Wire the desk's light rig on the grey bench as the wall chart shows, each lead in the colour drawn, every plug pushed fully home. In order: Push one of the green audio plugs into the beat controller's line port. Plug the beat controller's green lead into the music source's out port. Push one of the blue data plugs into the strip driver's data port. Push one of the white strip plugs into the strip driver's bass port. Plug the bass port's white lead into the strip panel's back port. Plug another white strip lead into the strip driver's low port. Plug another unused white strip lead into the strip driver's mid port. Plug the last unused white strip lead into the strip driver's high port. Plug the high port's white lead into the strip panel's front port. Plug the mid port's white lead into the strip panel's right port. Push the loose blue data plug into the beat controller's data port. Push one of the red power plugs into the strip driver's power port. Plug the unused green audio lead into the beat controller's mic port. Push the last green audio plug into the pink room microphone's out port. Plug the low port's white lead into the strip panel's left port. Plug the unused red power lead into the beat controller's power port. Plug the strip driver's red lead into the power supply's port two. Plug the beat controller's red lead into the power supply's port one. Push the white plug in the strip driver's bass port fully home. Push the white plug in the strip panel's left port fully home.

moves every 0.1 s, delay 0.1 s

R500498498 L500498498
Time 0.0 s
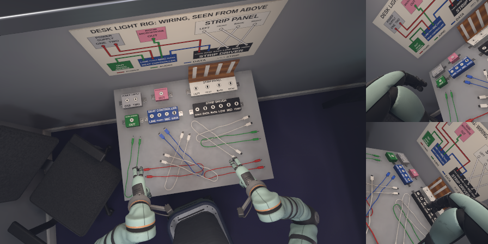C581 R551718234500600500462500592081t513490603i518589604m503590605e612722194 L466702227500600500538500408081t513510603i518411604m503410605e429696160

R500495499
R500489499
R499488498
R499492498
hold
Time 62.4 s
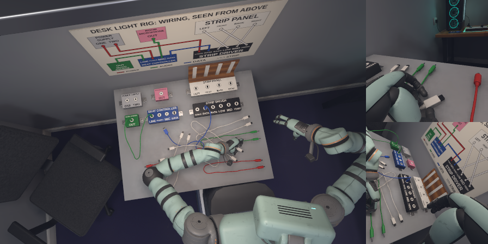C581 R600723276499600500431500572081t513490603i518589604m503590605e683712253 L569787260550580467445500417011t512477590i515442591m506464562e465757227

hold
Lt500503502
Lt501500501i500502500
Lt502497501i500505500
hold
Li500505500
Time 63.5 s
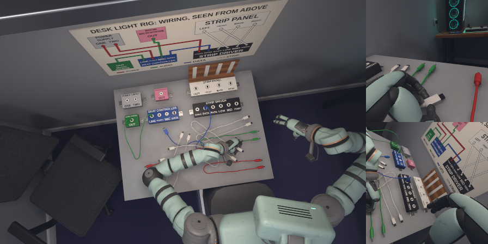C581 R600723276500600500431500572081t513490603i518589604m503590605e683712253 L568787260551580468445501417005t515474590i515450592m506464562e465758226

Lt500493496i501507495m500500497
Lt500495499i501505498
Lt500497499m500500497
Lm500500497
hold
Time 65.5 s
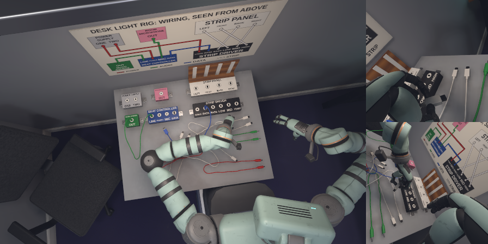C581 R600723276500600500431500572081t513490603i518589604m503590605e683712253 L550762288506600498469500405003t514473590i520452592m506462553e469727244

L479490533505492516500
L480492531505492517500
L482493530504492517500t503485492
L484495528503492517500
L485497525503492517500
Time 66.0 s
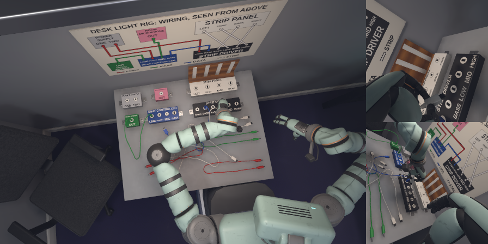C581 R600723276500600500431500572081t513490603i518589604m503590605e683712253 L538758307475597503484499401004t515473591i515451592m506462553e476717249

L486499522503493517500
L489501518502493517500
L492503512501492517500
L496505507501492517500
L500508501500493517500
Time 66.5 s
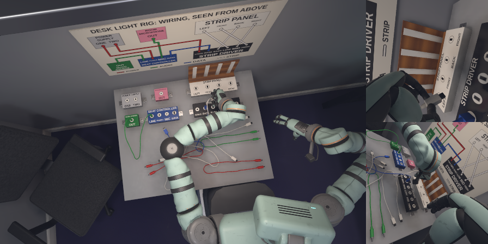C581 R601723277500600500431500572081t513490603i518589604m503590605e683712253 L531758317446584500499499400004t516473591i515452592m506462553e489714255

L503511495500493517500
L506515490499492517500
L507516487499492516500t501487493i503512492
L507516488499495512500t500485492i503514491
L504514491499498507500t500487493i503512492
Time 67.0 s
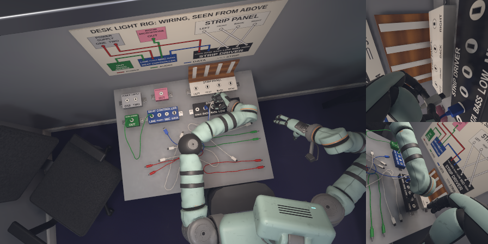C581 R601723277500600500431500572081t513490603i518589604m503590605e683712253 L533765314423563489514500401004t516473591i515452592m506462553e506717259

L501508495t500491495i502509495
Lt500493497i502507496
L500499498
Lt500493497
hold
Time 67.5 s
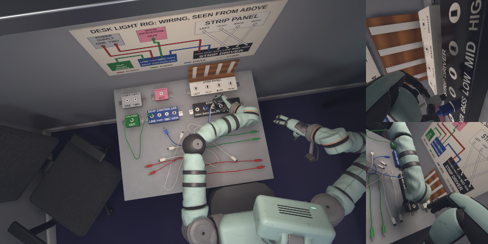C581 R601723276499600500431500572081t513490603i518589604m503590605e683712253 L534769312421560488515500401004t515473591i517452592m506462553e510719259

hold
L499498498
L498498497
hold
hold
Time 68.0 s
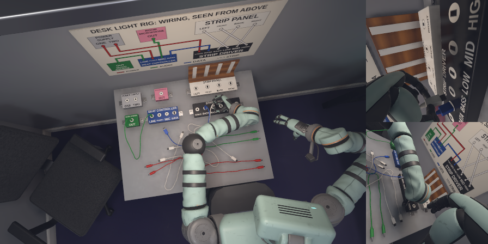C581 R601723277499600500431500572081t513490603i518589604m503590605e683712253 L534769312421560488514500401004t514473590i517452592m506462553e510719259

hold
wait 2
L500501499503500502500
L501503499505500504500
L501504499506500504500
L501504500505500503500
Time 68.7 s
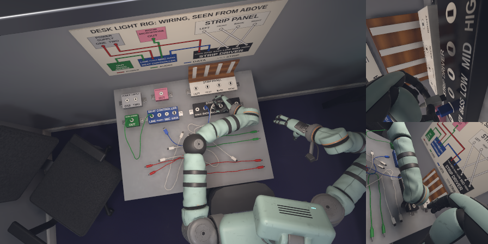C581 R601723276499600500431500572081t513490603i518589604m503590605e683712253 L534770312419558490514504401004t514473590i517452592m506462553e511720259

L500504499503500502500
L499503498
L499504498
L499504498
hold
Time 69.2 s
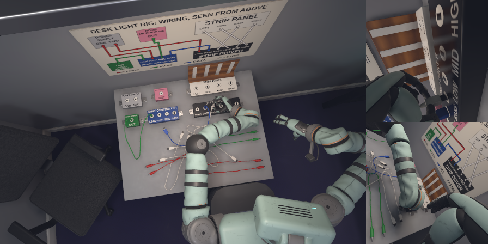C581 R601723276499600500431500572081t513490603i518589604m503590605e683712253 L535773313417556493514509401004t514473590i517452592m506462553e513722259

Lt502492496i500508495
Lt503490496i501509495
Lt503489495i501510494
Lt503487494i502512493
Lt503486493i501513492
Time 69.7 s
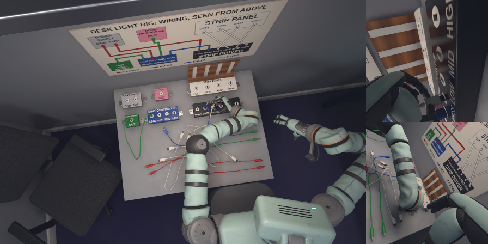C581 R601723276499600500431500572081t513490603i518589604m503590605e683712253 L535773313417556493514509401004t514473590i517451592m506462553e513722259

Lt503485492
L499499499500500499500t503483491i503515490
L499499499501500494500t504482490i504516489
L498499498502500488500
L497499498502500485500
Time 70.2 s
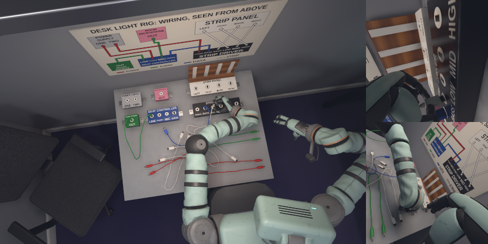C581 R601723276499600500431500572081t513490603i518589604m503590605e683712253 L535773313419559494515509401004t514473590i516451592m506462553e512722259

L497499499502500485500
L498499499502500485500
L499499499502500485500
L498500499502500485500
L498499499502500486500
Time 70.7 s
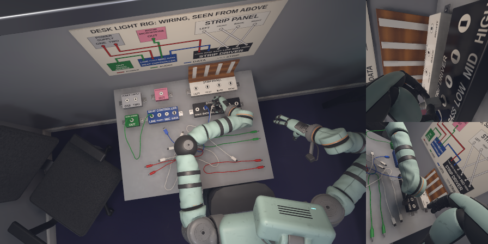C581 R601723276499600500431500572081t513490603i518589604m503590605e683712253 L535774313439579496517509402004t515473590i515451592m506462553e501721258

L499499498502500491500t502481490i504518488
hold
hold
hold
L500501499499500500500t504474482i506524480
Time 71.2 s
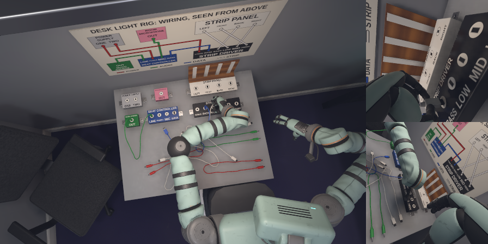C581 R600723276499600500431500572081t513490603i518589604m503590605e683712253 L535774313450586498518509402004t514473591i515451592m506462553e496721257

L500502499499500501500t505473480i507525478
L500503499499500502500t505472480
L500504499499500502500i507526477
L500504499499500502500
L500504498t506472479
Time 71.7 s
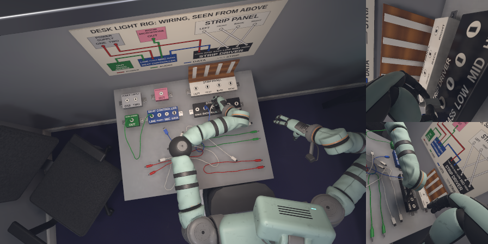C581 R601723276499600500431500572081t513490603i518589604m503590605e683712253 L535774313448585497518508402003t513472591i515451593m506462553e497721257

L499505498
L499505498
L499505498
L499506498
L499506498
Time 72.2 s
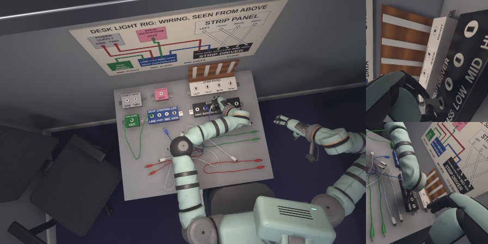C581 R601723276499600500431500572081t513490603i518589604m503590605e683712253 L535775313447585497518508402003t512472590i515450593m506462553e498722257

L498507498
L498505499
L498505498
L498506498
L498507499
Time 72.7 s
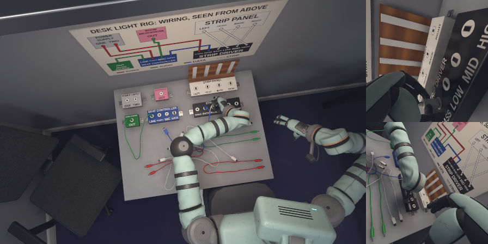C581 R601723276499600500431500572081t513490603i518589604m503590605e683712253 L535776313447585497518508402003t512472590i515450593m506462553e498722257

L498508499
hold
L497508499
L497507499499500500500
hold
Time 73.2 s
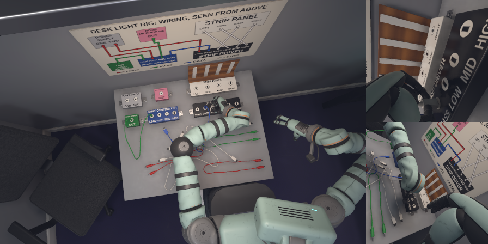C581 R601723276499600500431500572081t513490603i518589604m503590605e683712253 L535776313446584497518508402003t511471589i515450593m506462553e498723257

hold
R498496500 L498503499t507476484i506526479
R499494500 L499499499t505486493i503515489m500501504
R499497500 Lt504501500i500500497m500499506
R499502499 L500497498499500500500t503507502i499494498m500501508
L504487498495500500500t503507502i498493499m499501508
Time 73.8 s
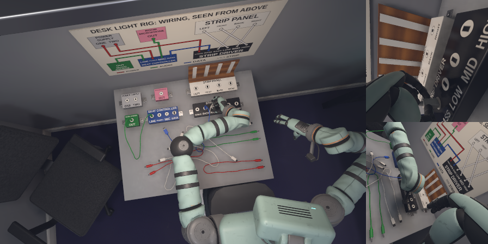C581 R600722277499600500431500572081t513490603i518589604m503590605e683711253 L535776313447584497518507402003t512472590i516449592m506463556e498722257

R500499498500500499500 L508476496492500498500t502506501i499493500m499500507
L510467486495502495500t500502499i499497500
R499499498 L509462476499505492500t500500499i500501500m500499500
L505465471501507488500i500501500
L501472470501508485500i500501500
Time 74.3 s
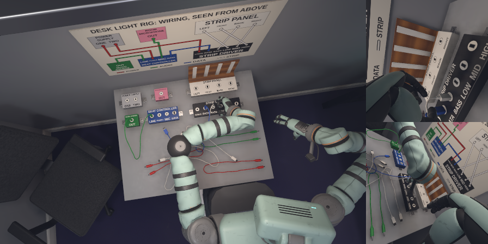C581 R601723276500600500431500572081t513490603i518589604m503590605e683711253 L540761306454589494512499401013t514478590i514443591m505463563e496714257

L499477470500508484500
L498481470500508484500
L496483469500509484500
R499498499500500500500 L495485469499509484500
L495487469498509484500
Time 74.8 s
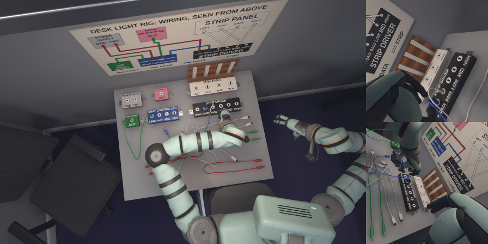C581 R601723277500600500431500572081t513490603i518589604m503590605e683712253 L540751290482598501495500400012t514478590i514443591m505463563e476710249

L495488470497509484500
L495490470497509484500
L495492470496509484500
L494493471496509484500
L494494472496509484500
